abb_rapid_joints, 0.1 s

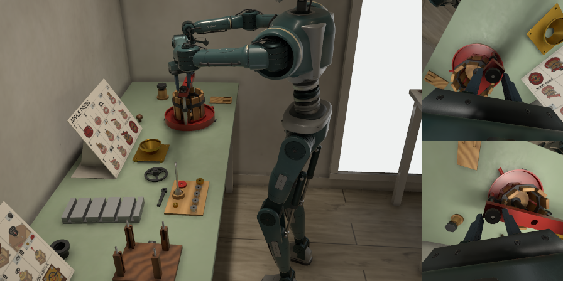R joints 83 17 -87 51 -95 86 165, 610 -148 228, 0 2 -100, -75 66 1, 42. L joints 85 15 -92 71 -94 85 -164, 535 53 228, 0 0 -100, 65 76 0, 42. Torso joints 496. Base. Camera -395 1560 973, 40 -76 -51, -89 -45 -4
T_ROB_R: MoveAbsJ [83.2,17.3,-87.4,51.1,-94.6,85.6,165.2], vmax, fine, tool0;
T_ROB_R: g_MoveTo 42.1;
T_ROB_L: MoveAbsJ [84.8,15.3,-92.3,71.4,-93.6,84.8,-164.3], vmax, fine, tool0;
T_ROB_L: g_MoveTo 42.1;
Set_torso [496.5];
Set_base [0.0,0.0,0.0];

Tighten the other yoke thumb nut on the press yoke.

T_ROB_R: MoveAbsJ [83.2,16.9,-87.9,50.4,-94.3,86.2,149.3], vmax, fine, tool0;
T_ROB_L: MoveAbsJ [84.7,15.1,-92.1,71.0,-93.6,85.6,-148.5], vmax, fine, tool0;
Set_base [0.1,0.0,0.0];
